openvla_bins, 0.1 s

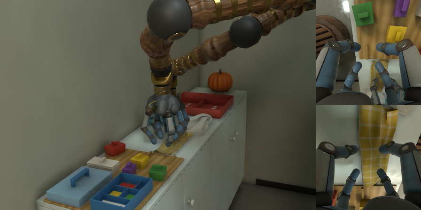R 59 126 1575, 4 96 29, 34 26 -90, 78, tips 0 -49 179, 49 0 179, 0 49 179, -49 0 179. L 24 126 1314, 4 95 30, -94 14 -31, 59, tips 0 39 179, 39 0 179, 0 -39 179, -39 0 179. Base. Camera 1391, -4 -96 -29

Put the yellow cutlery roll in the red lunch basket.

128 129 128 128 128 128 101 128 128 128 128 128 128 128 128 128 128 128 128 127 128 127 128 128 129 77 128 128 128 128 128 128 128 128 128 128 128 128 128 128 128
